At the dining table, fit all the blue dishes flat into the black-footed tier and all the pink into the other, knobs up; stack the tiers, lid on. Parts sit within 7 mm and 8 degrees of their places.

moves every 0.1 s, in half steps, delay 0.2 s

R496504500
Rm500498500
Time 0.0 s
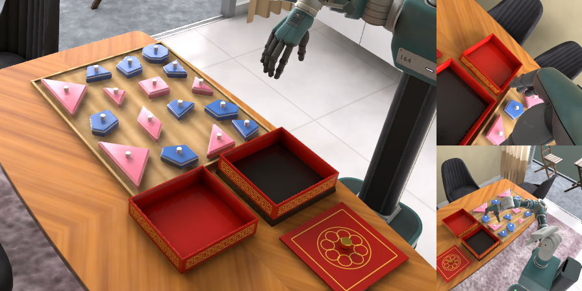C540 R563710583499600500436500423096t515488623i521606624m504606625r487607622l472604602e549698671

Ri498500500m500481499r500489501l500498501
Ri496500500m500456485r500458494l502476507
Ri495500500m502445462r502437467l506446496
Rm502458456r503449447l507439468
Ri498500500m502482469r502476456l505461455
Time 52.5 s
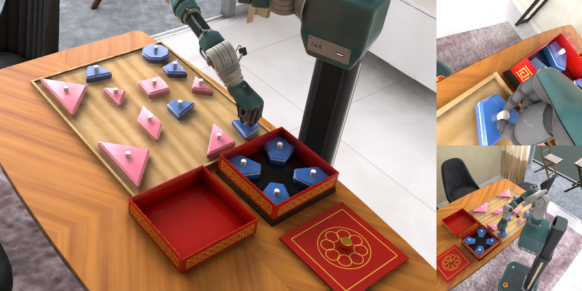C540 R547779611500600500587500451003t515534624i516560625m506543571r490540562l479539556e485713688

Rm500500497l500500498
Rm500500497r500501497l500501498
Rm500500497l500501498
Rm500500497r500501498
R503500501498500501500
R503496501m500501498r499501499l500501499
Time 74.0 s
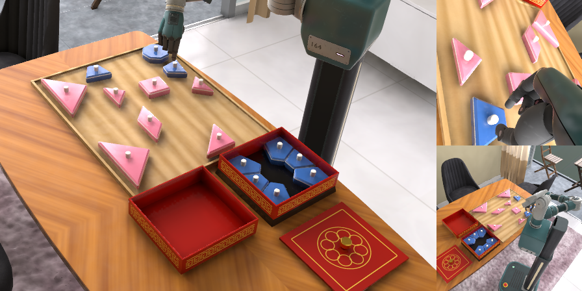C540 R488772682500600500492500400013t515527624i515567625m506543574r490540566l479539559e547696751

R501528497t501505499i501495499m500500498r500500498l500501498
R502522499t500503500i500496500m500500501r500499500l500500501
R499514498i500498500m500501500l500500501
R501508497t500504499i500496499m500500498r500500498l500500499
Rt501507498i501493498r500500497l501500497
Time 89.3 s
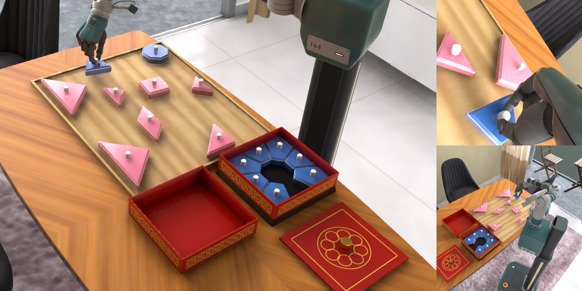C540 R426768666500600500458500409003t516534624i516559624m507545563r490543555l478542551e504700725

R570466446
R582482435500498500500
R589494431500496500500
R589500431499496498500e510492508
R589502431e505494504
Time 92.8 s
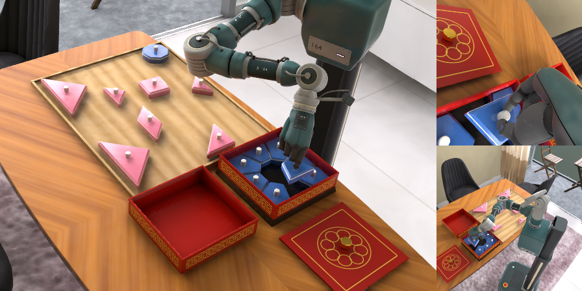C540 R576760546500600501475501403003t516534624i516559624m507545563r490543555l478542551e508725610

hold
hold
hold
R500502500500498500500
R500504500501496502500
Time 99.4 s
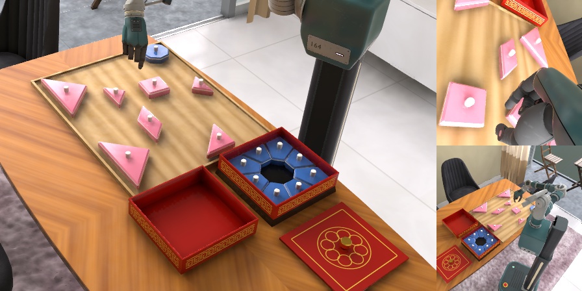C540 R462764659499600500519500402013t515527624i515567625m506543574r490540566l479539560e513693733

R521502610502494499500
R523502609502494499500
R523506602502494499500
R524514592502494499500
R518524569
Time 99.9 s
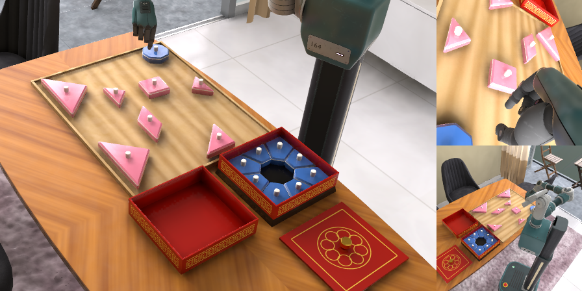C540 R466764688499600500524500403013t515527624i515567625m506543574r490540566l479539560e527691742

R512530540
R505526516
hold
hold
hold
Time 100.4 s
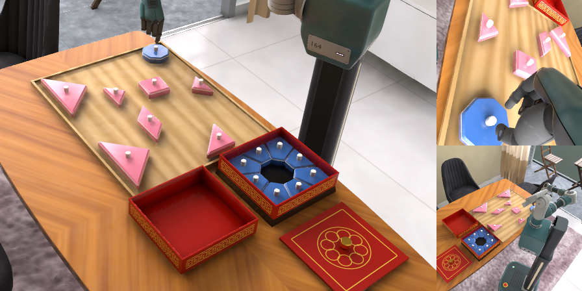C540 R470770704500600500526500404013t515527624i515567625m506543574r490540566l479539560e532692745

hold
R502502499
hold
R501502497
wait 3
R502508499
R503516498
R502526499500498500500t501503500i501496500r500500499l500500499
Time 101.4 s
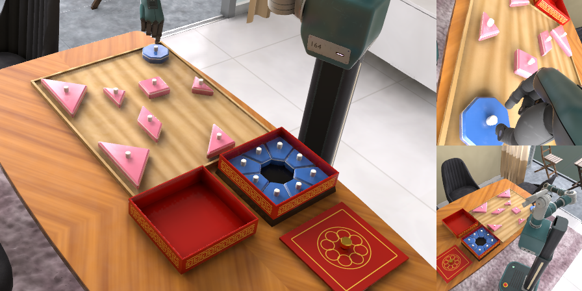C540 R470770704500600500526500404013t515527624i515567625m506543574r490540566l479539560e532693745

R502530499t500500501i500499500r500499500
R502530499t500501500i500498500r500500499
R501526497t500506499i500494499m500500498r500500498l501501498
R501520497t500504500i500497500m500500501r500501500l501500500
R501514497t500503499i500498499m499500500
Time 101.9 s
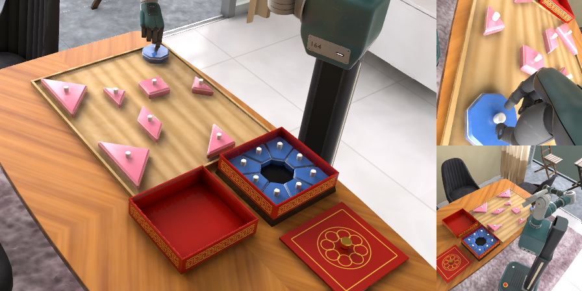C540 R470777704500600500527500404009t515529624i515564625m506543574r490540565l478539559e530695745

Rt501506499i501495499m500500498r500500498l500500499
Ri501494498r500500497l500500497
Rt500504499i500497499m500500497l501500497
R502502499t500505499i500496499m500500497r500500497l501501498
Rm500500497r500500497l501501498
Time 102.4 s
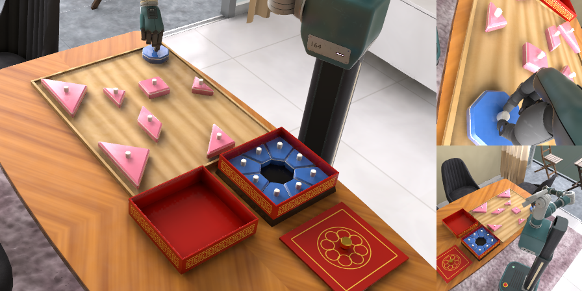C540 R470779704500600500527500404003t515533624i516559624m506543571r490540562l479539556e530696744

Rt501506499i501495499m500500497l500500498
Ri501494499m500500497r500500497l500500498
Rt501506498m500500497l500500498
Rt501507498m500500497r500501497l500501498
Ri501493498m500500497
R502500499500502500500
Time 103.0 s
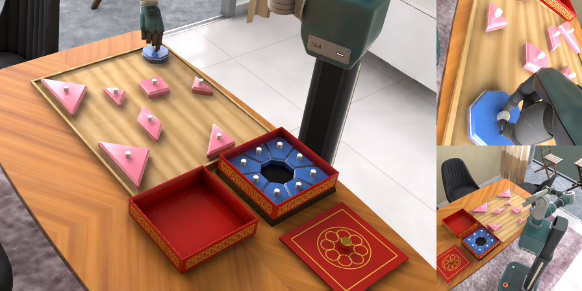C540 R470779704500600500527500404003t515534624i516559625m506544566r490540559l479540553e530696744

R503496498m500501498r499501499l500501499
R503484498
R501470497
R500450493r500502499
R497436485
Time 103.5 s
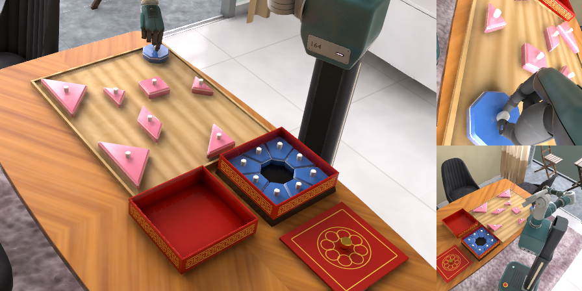C540 R470777704500600500526500404003t515534624i516559625m507545563r490542556l478541551e531695745

R491436460500502500500
R484446434
R478464410500502500500
R476480396
R479490390498502501500
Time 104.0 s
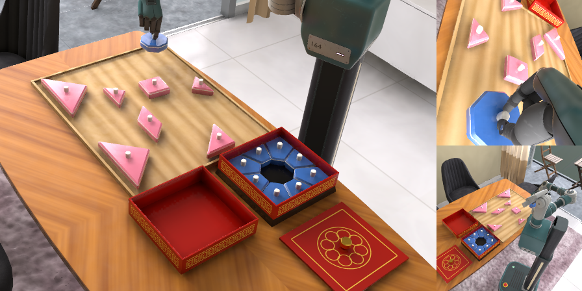C540 R468762694500600500525500403003t515534624i516559625m507545563r490543556l478541551e529691743

R482496388498502501500
R488500389500504500500
R491500389
R493500390498502501500
R497500388498502501500
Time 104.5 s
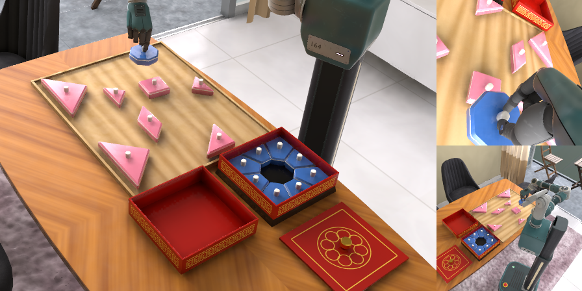C540 R463760669500600500524500403003t515534624i516559625m507545563r490543556l478541551e517692736

R502500389498504501500
R509500389
R517500389498502501500
R523500392500504500500
R529500393
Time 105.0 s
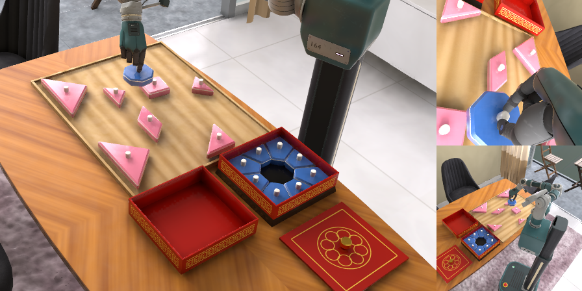C540 R462760640500600500521500402003t515534624i516559625m507545563r490543556l478541551e503696724

R535500396498504501500
R545500400
R551498403499504503500
R561498406
R567498412500504500500
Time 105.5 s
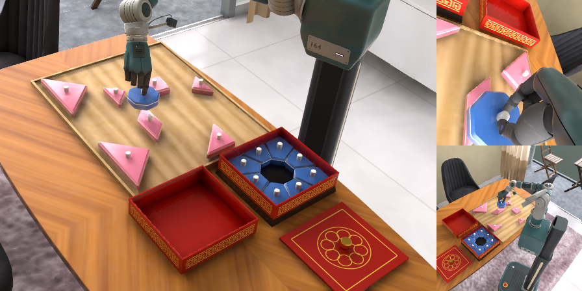C540 R469760612500600500519500402003t515534624i516559625m507545563r490543556l478541551e493704710

R575500416
R581500422498504501500
R585500429
R589500435500504500500e485514440
R595500441e488514437
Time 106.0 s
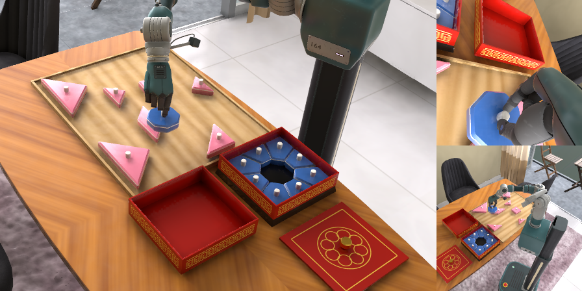C540 R489760587500600500515500401003t515534624i516559625m507545563r490543556l478541551e485712690

R600500445498502501500e490510433
R602500451498502501500e493512431
R602500456499504498500
R605500461
R609502466500502500500
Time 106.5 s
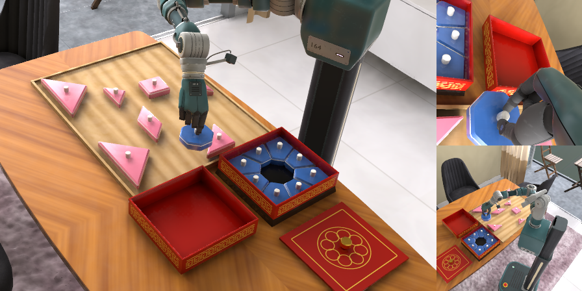C540 R511760573499600500514500401003t515534624i516559625m507545563r490543556l478541551e483715675

R609500470498502501500
R610500472498502501500
R611500476500502500500
R610502479500502500500
R601502483500502500500e532508413
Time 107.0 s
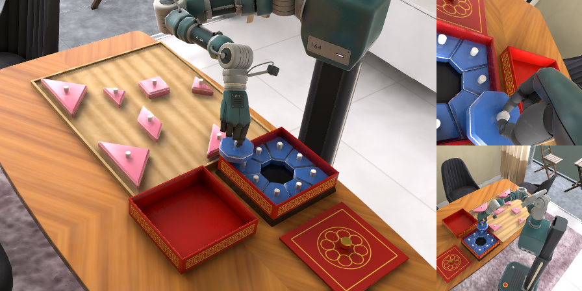C540 R542760563500600499511499401003t515534624i516559625m507545563r490543556l478541551e486723648

R590504488500502500500e535502421
R567508493500502500500
R543512496
R521508499
hold
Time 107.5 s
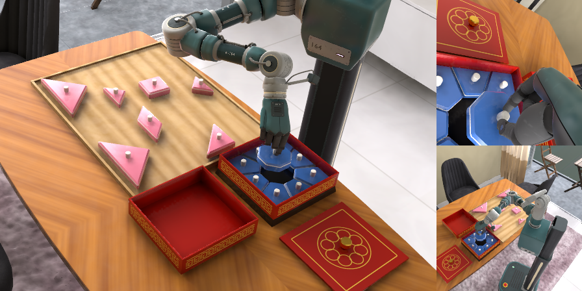C540 R564761559500600500509500400003t515534624i516559625m507545563r490543556l478541551e494726630

R503502501
hold
hold
R504502502500498500500
R507504503497494499500
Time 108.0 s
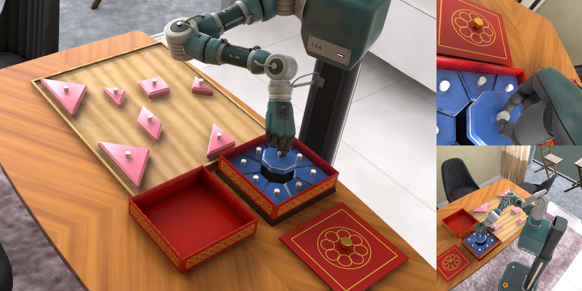C540 R565761559500600500509500400003t515534624i516559625m507545563r490543556l478541551e494726630

R507512503497494499500
R505520504499496498500
R502528503
R501536502
R503540501
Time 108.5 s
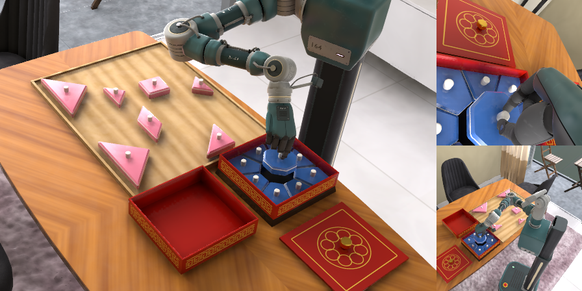C540 R566764560501600499513499401003t515534624i516559625m507545563r490543556l478541551e494729632

R503540501
R503534501
R503528501
R503520501
R503514501
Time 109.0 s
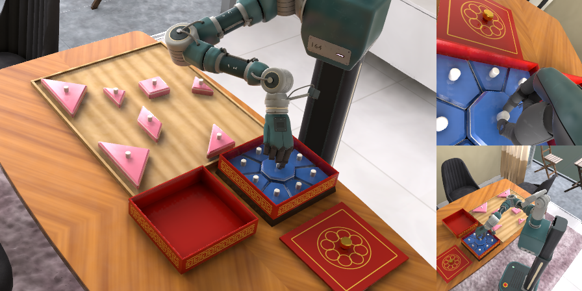C540 R566773560501600499513499401003t515534624i516559625m507545563r490543556l478541551e495733633

hold
hold
R503502501
hold
R503502501
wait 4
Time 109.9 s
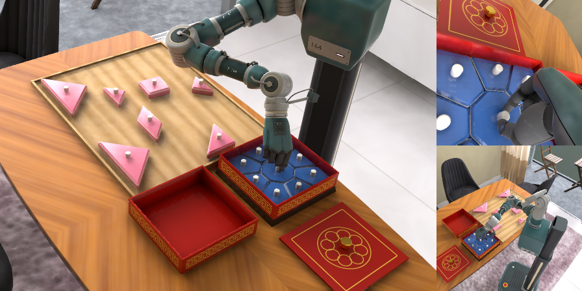C540 R566775560501600499513498401003t515533624i516559625m507545563r490543556l478541551e495734634

hold
Rt501506499
Rt500503500i500497499
Rt500500499i500501500
Rt500499500
Rt500498500i500502500
Rt500498500i500502500
Rt500498500
Ri499503500m500500502r500499502l500499501
Rt500498500m500497504r500498505l501497503
R503492501i499502500m500499507r500499504l500498505
R501480502i500501500m500500504r500498506l500499503
R498466501t500498500i500502500m500500503r500499505l500500502
R496456500i500502500m500500502l501500502
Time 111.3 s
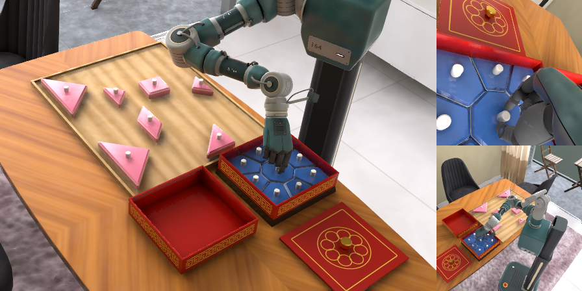C540 R566775560501600499513499401009t515529624i515564625m507542567r490542560l479539554e495734634

R477460501500504500500r500500502
R447474503500508500500m500500502r500500502
R418488505501510502500m500500502l500500502
R399498506501512502500m500500502
R392502506500514500500m499500502l500500502e469472574
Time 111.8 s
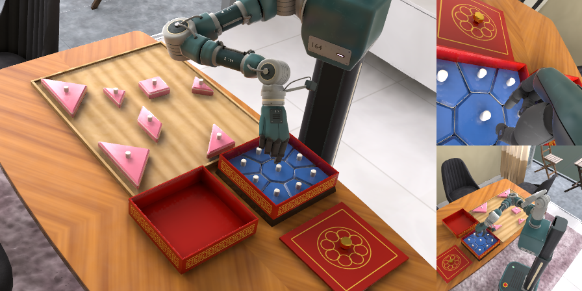C540 R558765560501600499509498400012t515528624i515567625m507543571r490541565l479539557e490728640

R390502507500516500500e472470575
R387500506501516502500m500501502
R387500506501516502500
R387500506500514500500m500501501
R388502508500514500500
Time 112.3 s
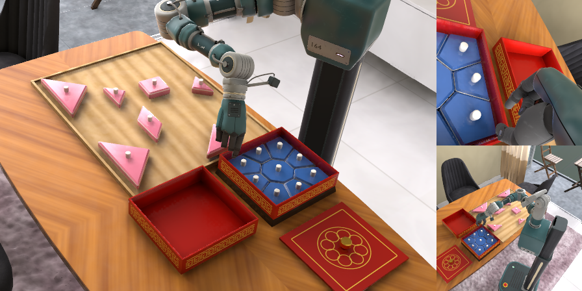C540 R528765562500600499496499400012t515528624i515567625m506543574r490541566l479539559e485722658

R388502508501516502500
R388502508501516502500
R389500505500514500500
R387500506498514501500e497482521
R388500508499516503500
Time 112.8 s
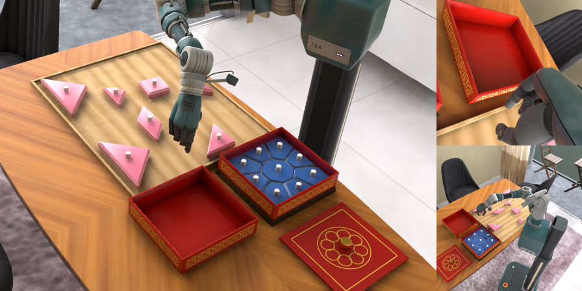C540 R498765563500600500482500402013t515528624i515567625m506544574r490541566l479539559e483719669

R390500507501516502500
R399504506501514502500
R411512505501512502500
R438522504500508500500
R468530502498504501500
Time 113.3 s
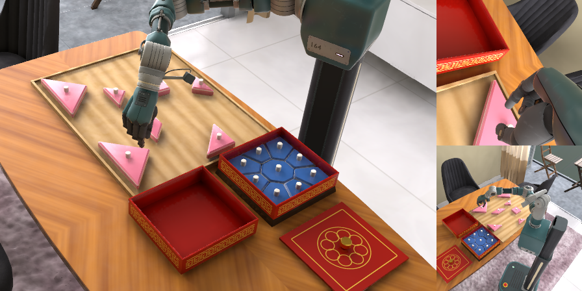C540 R471765565500600500471500404013t515528624i515567625m506544574r490541566l479539559e483718670

R491526501499502503500
hold
R503502501
hold
hold
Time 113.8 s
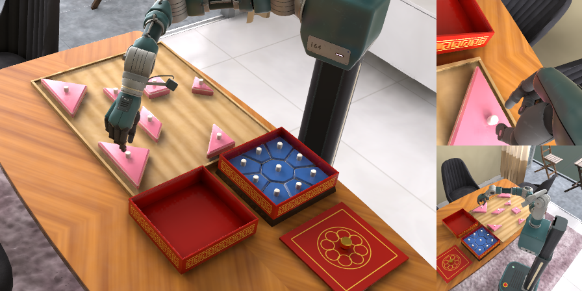C540 R462771565500600500467500406013t515528624i515567625m506544574r490541566l479539559e483719669

hold
hold
R504498502
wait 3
R503506498
R503514498t500499500
R504522500499500498500t501503499i501496499m500500499r500500499l500500499
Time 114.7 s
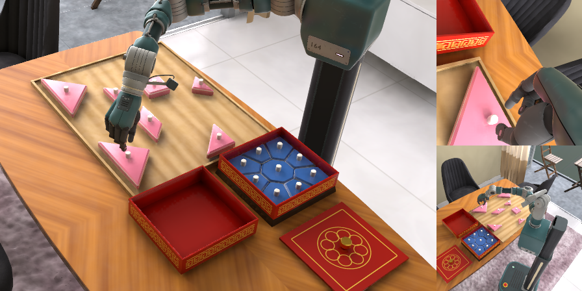C540 R462770565499600500467500406013t515528624i515567625m506544574r490541566l479539559e483719669

R503526501t500501500i500498500m500500501r500499500l501500500
R503528501t500502500i500498500m499500500
R503526501t500504500i500496499m500500498r500500498l500501498
R503518501t500502501i500497500m500501500r500501500l500500501
R503510501t501500500i500499500m500500501l500500501
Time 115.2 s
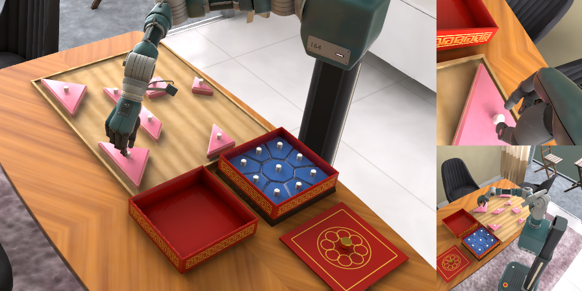C540 R463776565500600500467500406010t515529624i516565625m506543574r490540566l479539559e484722669

Rt500504499i500496499m500500499r500500499l500500499
R503502501t501507498i501492498m500500497r500500497l501500497
Rt500505499i500495499m500500497
Rt500505499i500496499m500500497r500500497l501500497
R503502501t500505499m500500497r500500497
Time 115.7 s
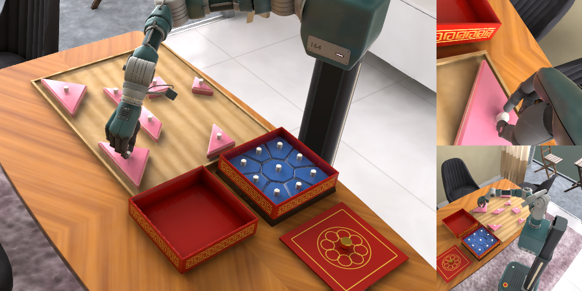C540 R463778565500600500467500406004t515532623i516559624m506544572r490540564l479539558e484722669

Rt501506499i501496499m500500497l500500498
Ri501496499m500500497r500500497l500500498
Ri501495499m500500497l500500498
Rm500500497r500501497l500501498
Rt500506498m500500497
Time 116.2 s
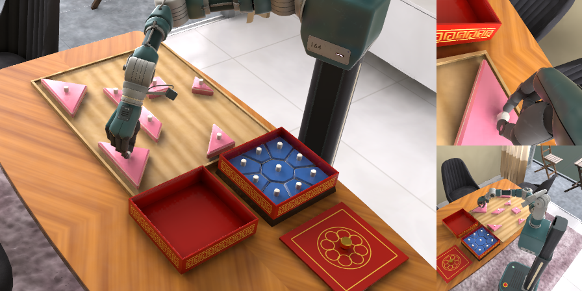C540 R463778565500600500467500406003t515533624i516559624m506544567r491540560l479539554e484722669

R503500501t500507498l500501499
R504496500501500502500i500494498m500501498r499501499l500501499
R503484501
R503470498e497480502
R503448498r500501499l500501499
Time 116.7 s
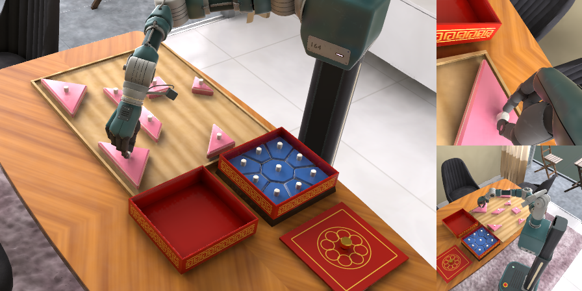C540 R463778565500600500467500406003t515533624i516559624m506545563r490541557l479541552e484722669

R506432494
R514430477
R527442457
R538462433
R546478416
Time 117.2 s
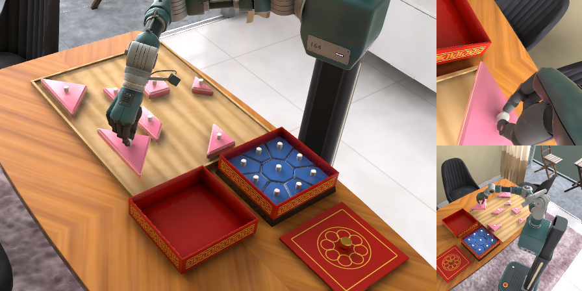C540 R465762560500600500467500406003t515533624i516559624m506545563r490542556l478542551e483717665

R551490410
R551496410e518496410
R551500410e524494408
R549498409e530492407
R551500410
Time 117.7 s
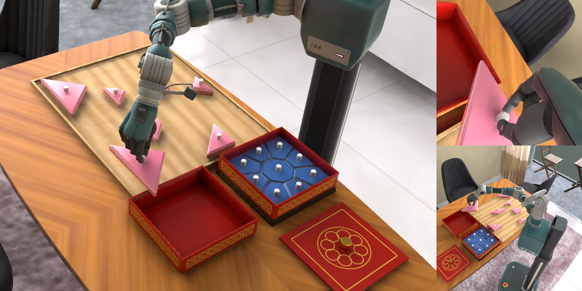C540 R476760539500600501467500406003t515533624i516559624m506545563r490542556l478542551e486718647

R551500410
R552502411
R549500414
R544506424
R536514438
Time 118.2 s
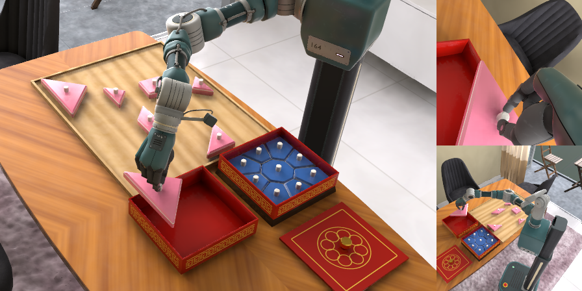C540 R488760515500600501467501406003t515533624i516559624m506545563r490542556l478542551e496717623

R523522462
R511524484
R505516497
R503506501500500500500
hold
